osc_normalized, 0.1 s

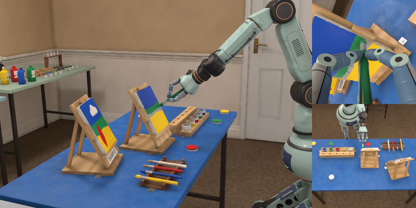R 560 14 213, 75 -22 -63, -61 16 -78, 6, tips 0 -11 145, 10 5 145, -9 5 145. Base. Camera 427 1634 608, 12 -96 -25, -99 -12 -1

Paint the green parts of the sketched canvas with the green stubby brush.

[-0.005, 0.028, -0.022, 0.000, 0.000, 0.000, 0.84, 0.000, 0.000, 0.000, 0.000, 0.000, 0.000, 0.000, 0.000, 0.000, 0.000, 0.000, 0.000]
